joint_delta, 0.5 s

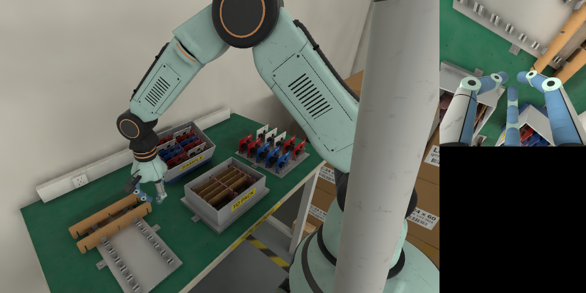R joints -25 28 102 -6 42 31, 433 211 114, 0 -1 -100, 100 -2 0, 18, tips 0 -17 146, 14 8 147, -15 8 147. Torso joints 256. Base. Camera -73 442 627, 59 -59 -54, -71 -70 -1

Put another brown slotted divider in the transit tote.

R423617280497602569501t500500501i500500499m500501500 B500500500
